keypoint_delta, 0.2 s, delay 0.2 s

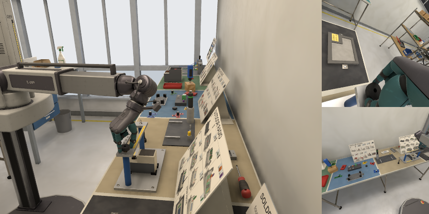R -140 417 746, 0 100 0, -80 0 -61, 12, tips 14 23 122, 15 67 123, 7 32 70, -8 29 64, -17 31 56. Base. Camera 587, -1 34 94, 100 3 0

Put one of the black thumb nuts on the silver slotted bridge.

R502500501476499523523499480t500493500i500507500m500500504r500501503l500499503 B500500500
